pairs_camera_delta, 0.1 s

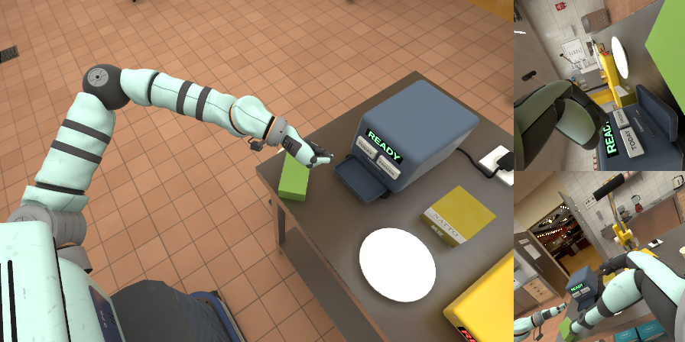R 82 244 226, -15 -73 67, 98 -19 1, 81, tips 13 -10 103, 18 89 104, 3 90 105. L 160 -35 615, 90 0 44, -31 -70 64, 0, tips 18 -37 68, 14 -40 105, 5 -37 63. Camera 647, -8 -50 -86

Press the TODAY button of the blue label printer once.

R: position x=+1 y=+0 z=+0 rotation rx=+0.0 ry=-0.1 rz=+0.0 | L: position x=+32 y=+7 z=+13 rotation rx=+8.9 ry=+0.9 rz=+0.9 thumb thumb_x=+0 thumb_y=+0 thumb_z=+0 index index_x=+0 index_y=-1 index_z=+0 middle middle_x=+0 middle_y=+0 middle_z=+0
